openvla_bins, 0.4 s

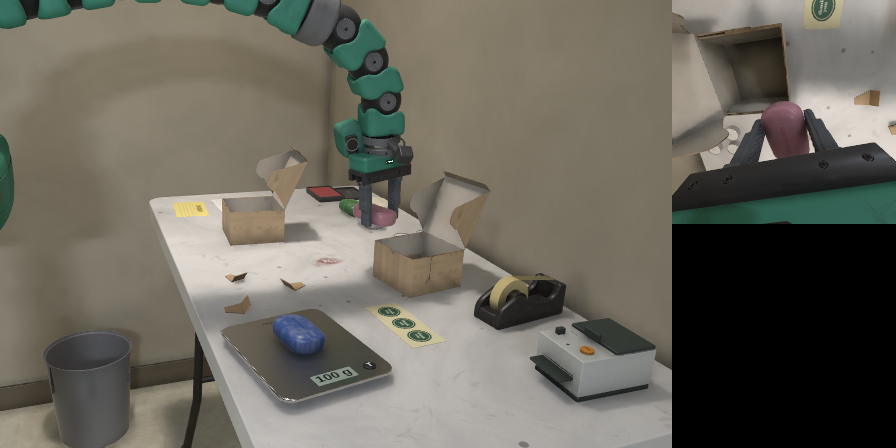R 81 -16 1183, 1 94 34, -79 22 -57, 54. Camera 458, 4 -95 -30

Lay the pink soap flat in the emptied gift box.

172 140 97 128 145 133 113
